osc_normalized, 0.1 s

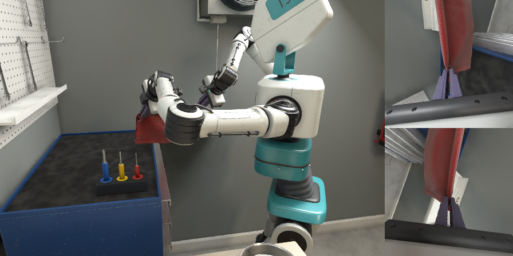R 427 -91 182, 62 -49 -61, 48 -38 79, 7. L 593 119 182, 62 -49 -62, -49 38 -79, 5. Base. Camera -1 1035 477, 36 -88 -32, -92 -38 1

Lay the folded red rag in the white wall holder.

[0.000, 0.000, 0.000, 0.000, 0.000, 0.000, 1.00, 0.000, 0.000, 0.000, 0.000, 0.000, 0.000, 1.00, -0.001, 0.000, -0.091]
